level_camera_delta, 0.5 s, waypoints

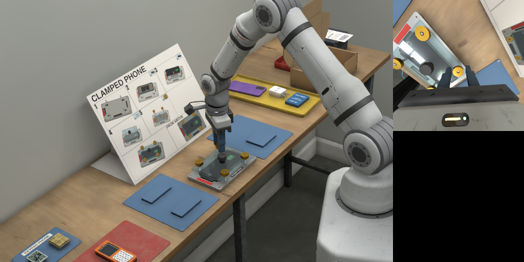R -6 1128 1701, 0 100 0, -30 0 95, 34. Base. Camera 1175, -4 53 85, 100 7 0

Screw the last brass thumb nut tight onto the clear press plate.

R500500500500360499500 B500500500
